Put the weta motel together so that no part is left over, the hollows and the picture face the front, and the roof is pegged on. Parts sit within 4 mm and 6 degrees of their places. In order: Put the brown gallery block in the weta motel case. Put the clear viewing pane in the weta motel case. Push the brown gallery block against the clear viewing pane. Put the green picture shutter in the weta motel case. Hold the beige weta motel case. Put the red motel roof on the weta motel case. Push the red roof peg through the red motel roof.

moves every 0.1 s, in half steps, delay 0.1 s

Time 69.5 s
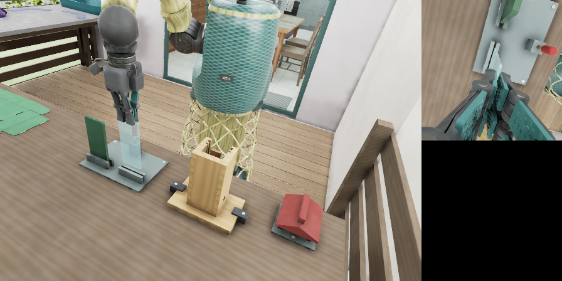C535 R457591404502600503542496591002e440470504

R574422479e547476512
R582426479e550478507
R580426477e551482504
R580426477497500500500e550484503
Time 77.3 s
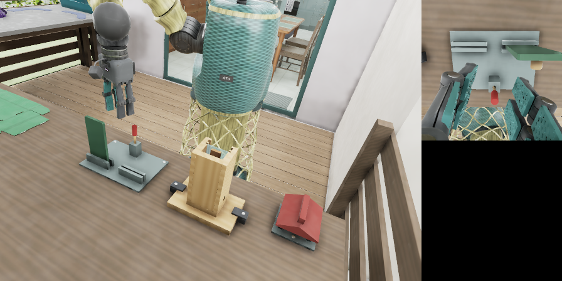C535 R443599421501600500421500561046e400487520

R437508530500468500500e447530550
R448510524501474502500e459528538
R466516515501482502500
R483524508500490503500
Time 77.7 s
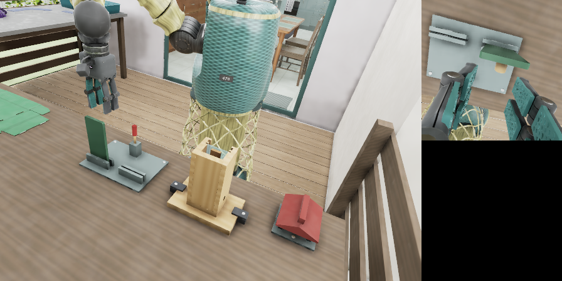C535 R431601427501600500410501544046e390493528

R495522504
R501512502500500500500
hold
R500500500500500500500
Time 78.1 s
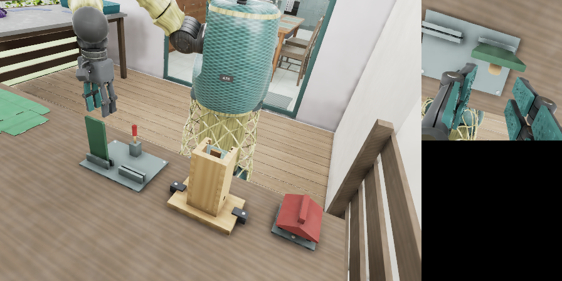C535 R430604427501600500410501543046e389494527

hold
R502508499
R503522498
R500536497501500502489
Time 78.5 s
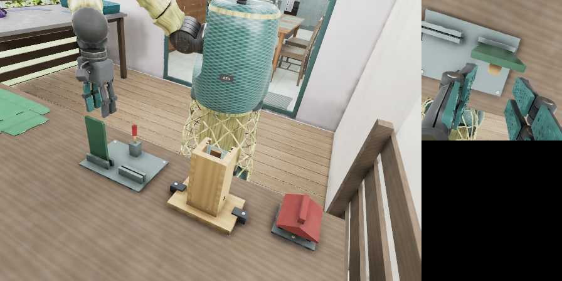C535 R430606427501600500409500542046e390494526

R500546497e498510481
R502544499e495512484
R500532500e497506490
R500516500e500500497
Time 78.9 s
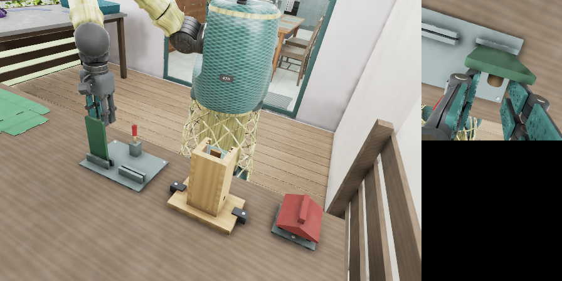C535 R430614427500600501409500542035e389497522

R503508500e501500502
Re501498504
R500500500498500501465
R500500500
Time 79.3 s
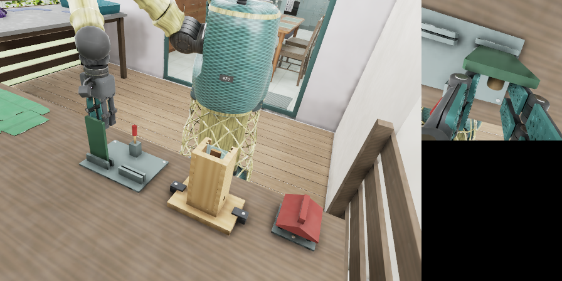C535 R430615427500600500409500542034e390497522

hold
hold
hold
hold
R503484500
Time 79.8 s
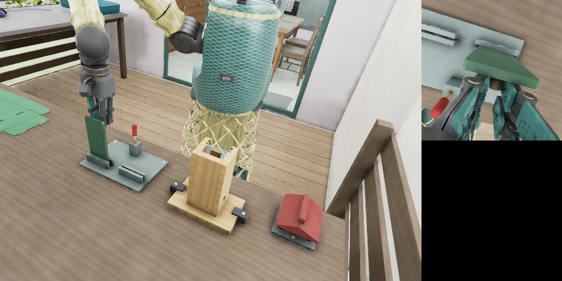C535 R430615427500600500409500542016e390496522

R503462500
R504434499e503482530
R512416496e506478531
R537422490e521470512
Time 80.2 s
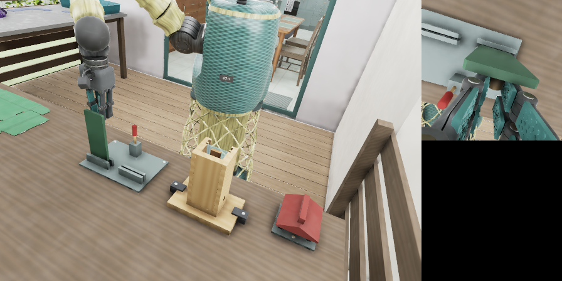C535 R431604426499600500409500542016e391493527

R563436480e539466488
R581448474e550464473
R590450473e553466468
R590452473e552468466
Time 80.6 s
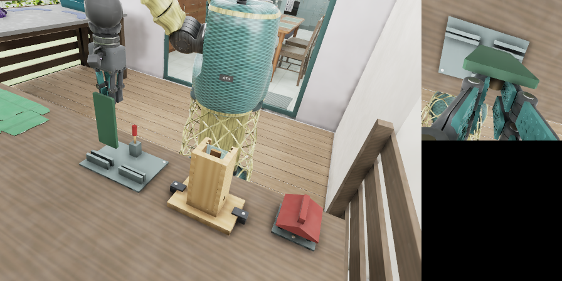C535 R445590422499600500409499542016e401485522

R590454473
R588454471
R590454473e554474469
R590452473e553478470
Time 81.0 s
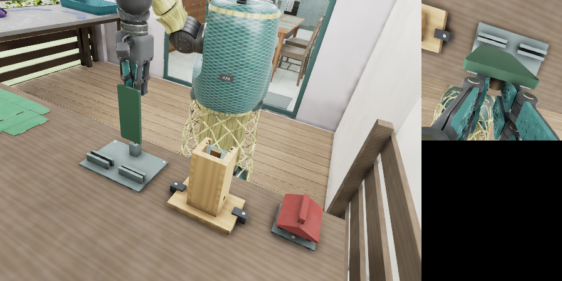C535 R464579416499600500409499542016e413479514

R587452472e556478471
R588452471
R590454473
R591456474e560484470
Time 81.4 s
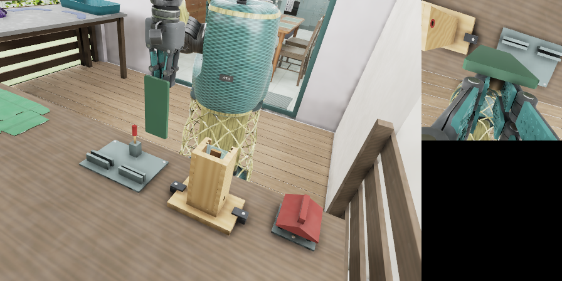C535 R484568410499600500409499543016e427474507

R591456471
R591462471
R594466472
R594472472e565496464
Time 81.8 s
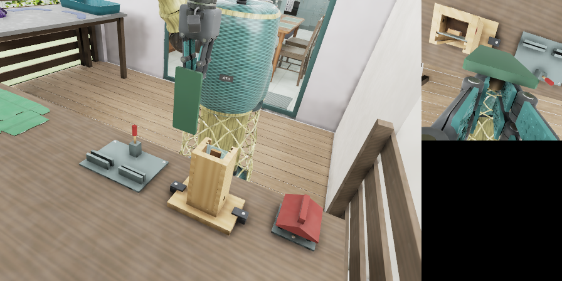C535 R503559404499600501410499543016e442471500

R588480471
R570498477500500497500
R551510484
R525520494
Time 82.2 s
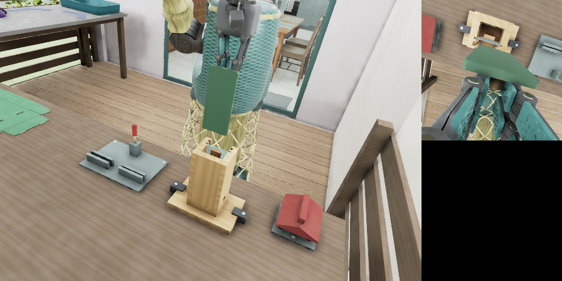C535 R521556399500600501409499542016e454471493

R506524498
R500518500
R500508500
hold
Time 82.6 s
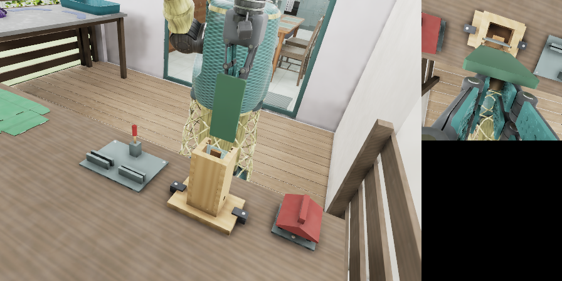C535 R523560398500600501409500542016e454472492

hold
hold
hold
hold
R499506498
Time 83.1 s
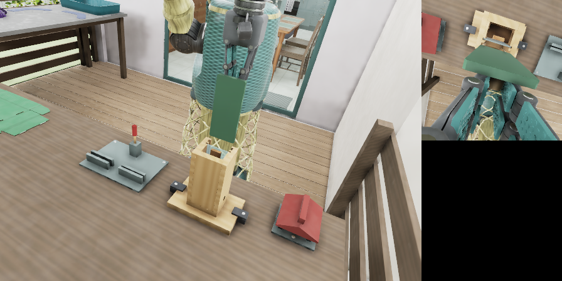C535 R523560398500600501409500542016e454472492

R498510497
R498514497
R499512498e496504495
R501512502e495504496
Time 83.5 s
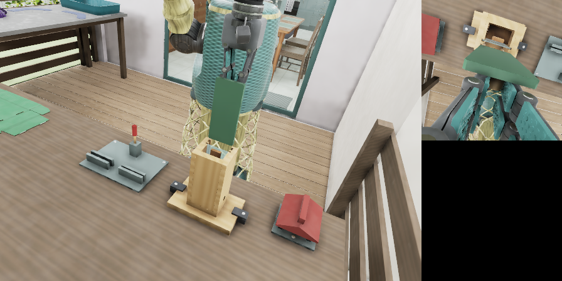C535 R522562397500600501409500542016e454473491

R501514502
R500518500
R502518499
R502512499
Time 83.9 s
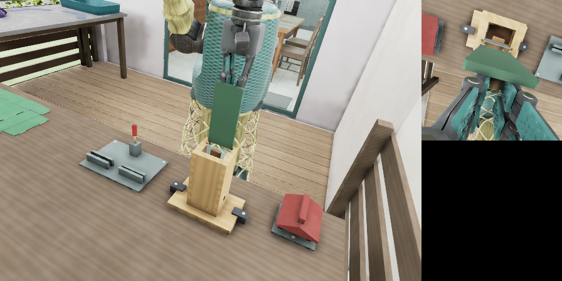C535 R523565397500600501409500542016e454473490

hold
hold
R501520502
R501542502
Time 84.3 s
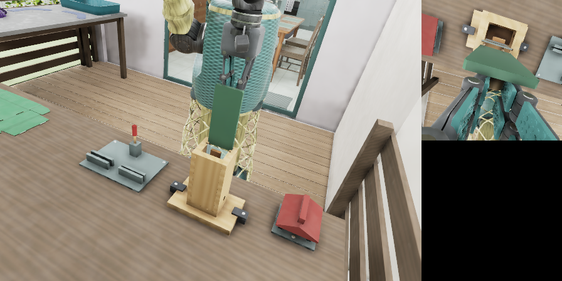C535 R523567397500600501409500542016e454474489

R502566499500500503500e504512482
R502580499e504516475
R503588500e505518474
R500588500e505520474
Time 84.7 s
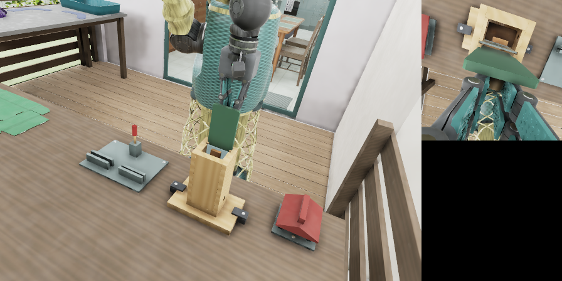C535 R523583397499600501409499542016e455478483

R500588500e507520472
R500586500e507520472
R500578500e509520476
R500564500e507518480
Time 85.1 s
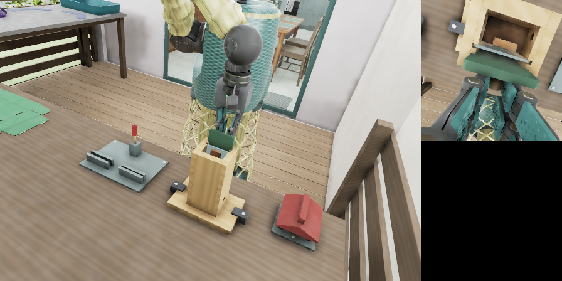C535 R523601397499600501409499542016e458483477

R500542500
R498524501
R500510500
hold
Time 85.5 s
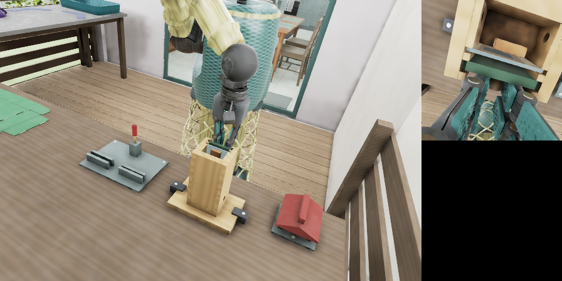C535 R523607397499600500409499542016e458485474

hold
R500502500
R500502500500500500511
hold
hold
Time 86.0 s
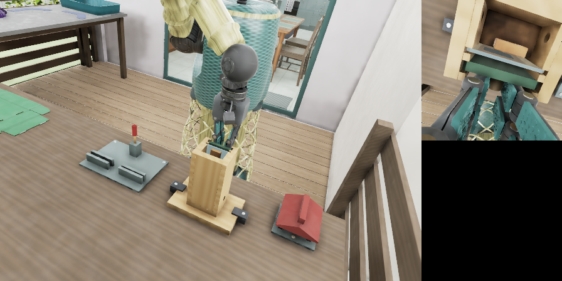C535 R523607397499600500409499543025e458485474

hold
R501500502
R501484502
R503464500
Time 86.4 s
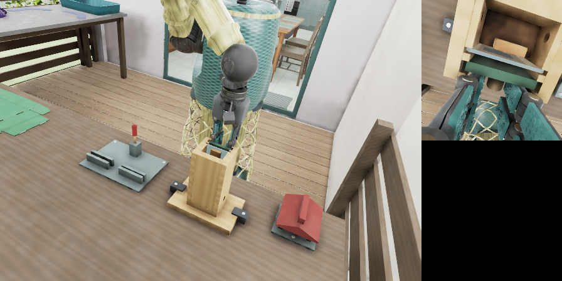C535 R523607398499600501409499542025e458484475

R503436498
R508428497e490478527
R526446488
R549474478500500500523
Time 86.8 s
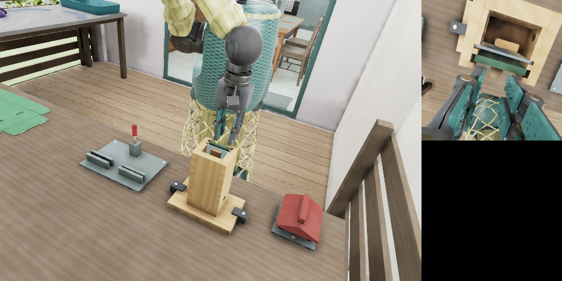C535 R524594397499600500409499542027e458481479

R573500468
R590514460e566526458
R593526460
R588534461
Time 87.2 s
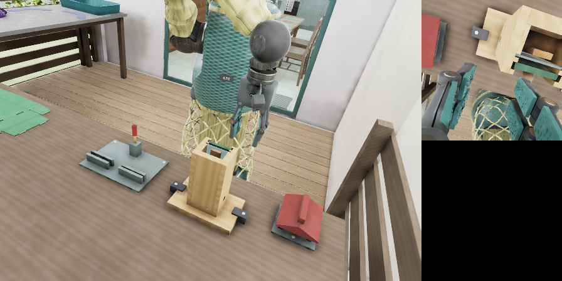C535 R541593390499600501409498542050e473486470

R587544462499498498500
R584554465e564548455
R580560463499500498500e562554456
R578562464e564556459
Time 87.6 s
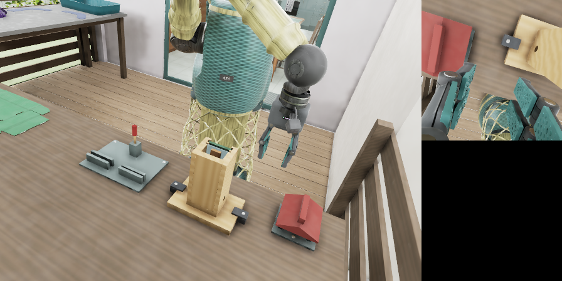C535 R559603382499600501409498542050e488497460

R578562467
R576562468
R567562470499500498500
R555558474
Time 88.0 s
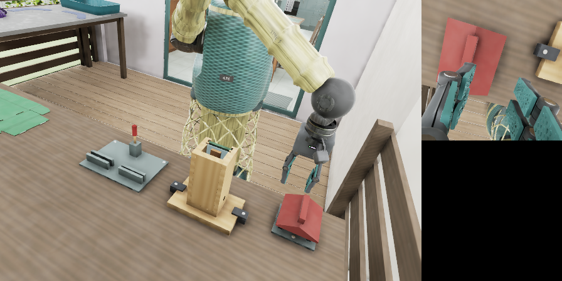C535 R576616374499600501409499542050e503510452

R532544483
R514532495
R502516499
hold
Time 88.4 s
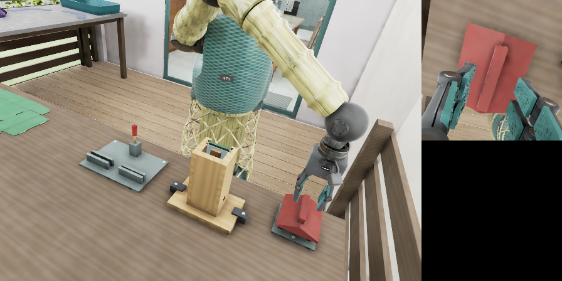C535 R582625371499600501409499542050e508516450

R499502498
hold
hold
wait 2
R498502501e492498499
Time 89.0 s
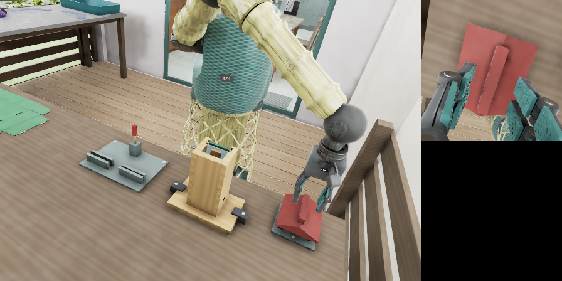C535 R582625371500600501409499542050e508516450

hold
hold
hold
R502520499
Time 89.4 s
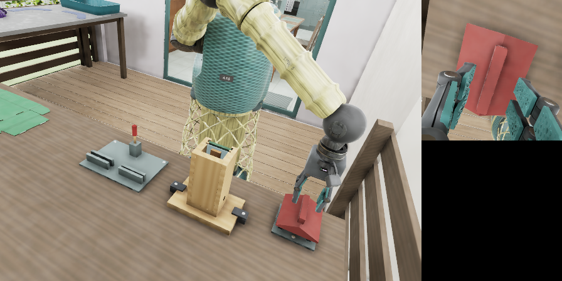C535 R582625371500600501409499542050e507516450

R500538497500500500483e493522488
R499542498e490524487
R500532500e495514494
R501516502
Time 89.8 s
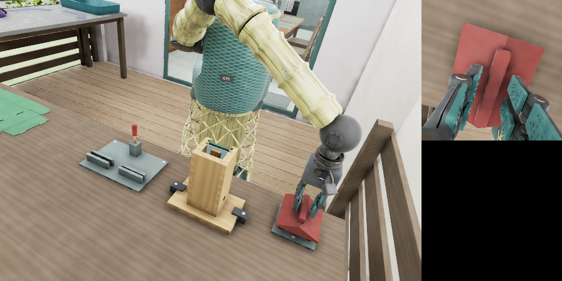C535 R582632371500600501409499542033e507521447

hold
hold
R500502500500500500467
hold
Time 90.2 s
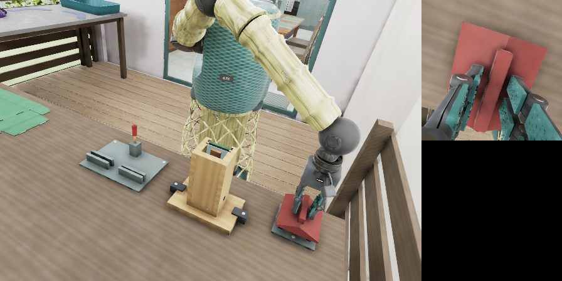C535 R582633371500600501409499542033e507522447

hold
hold
hold
hold
R498484501
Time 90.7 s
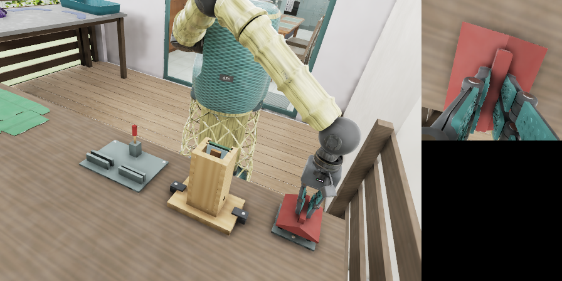C535 R582633371500600501409499542015e507522447

R498462501
R498432501
R492412503e481454522
R471410504e462446523
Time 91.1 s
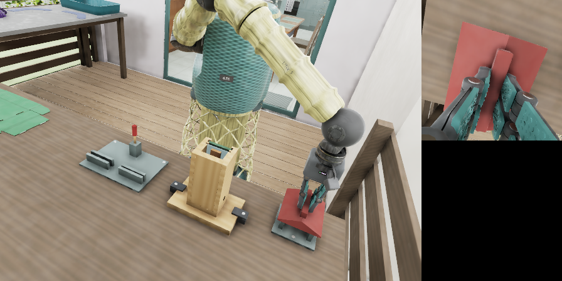C535 R582622371500600500409500542015e505515450

R446422508e449444526
R431432512e439444528
R424436512e434446529
R421436512e433448530
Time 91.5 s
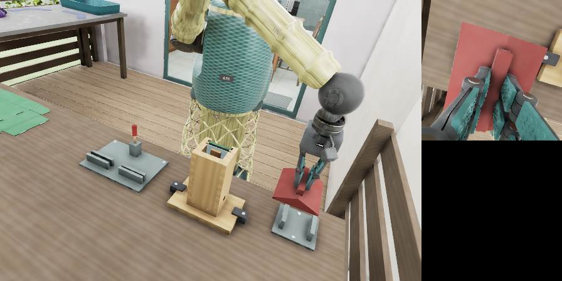C535 R570605373500600500409500542015e492503456

R420438513e432452533
R420440513e434456535
R420438513e435460536
R417440513
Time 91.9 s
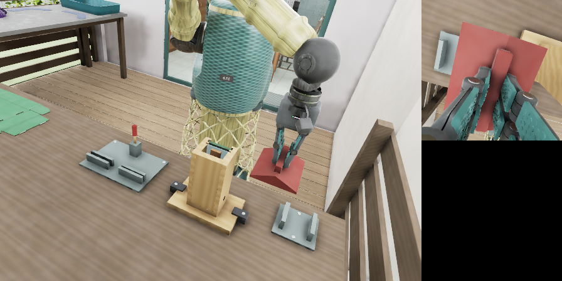C535 R552591375500600500409500542015e477493463

R415446514
R412452513
R410458513e430476537
R410466513e429482536
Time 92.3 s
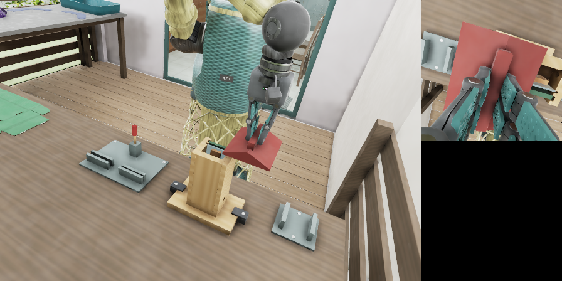C535 R533579378500600500409500542015e463486471

R412476513e437484532
R433490510e452490526
R455504506
R478518504
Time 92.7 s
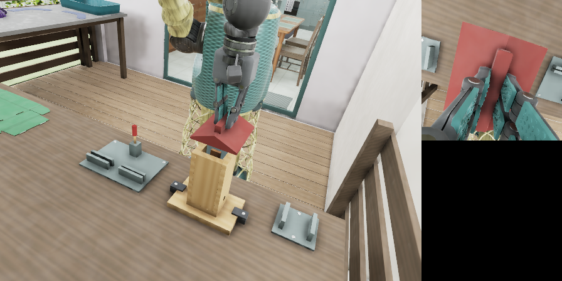C535 R517575381500600500409500542015e452485476

R496524501
R500516500
R500506500
hold
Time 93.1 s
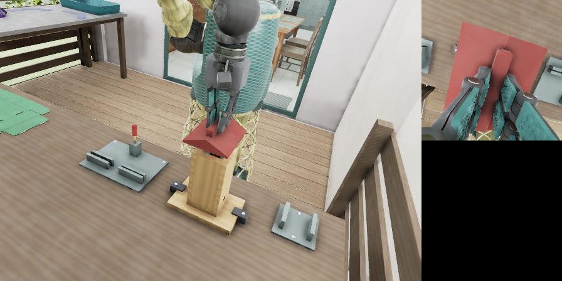C535 R515579381500600501409499542015e451485476

hold
R503510500
R503520500
R501528502
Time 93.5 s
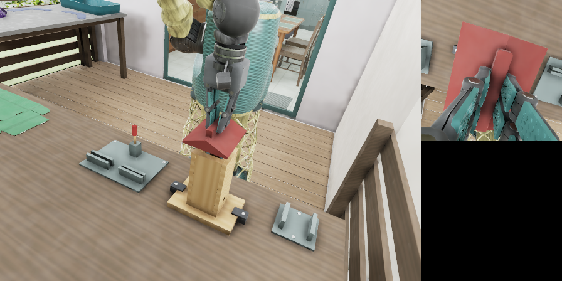C535 R515580381500600501409499542015e452486475

R500530500
R500534500e496510491
R500538500
R500534500
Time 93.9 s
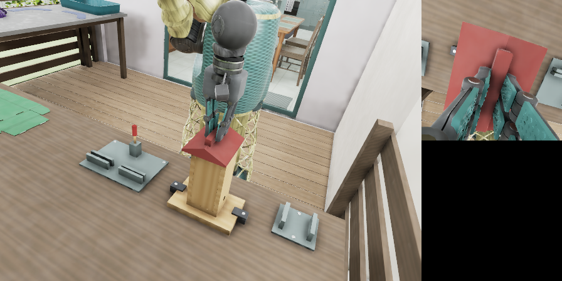C535 R515587381500600501409499542015e451488473

R500522500
R503510500
hold
hold
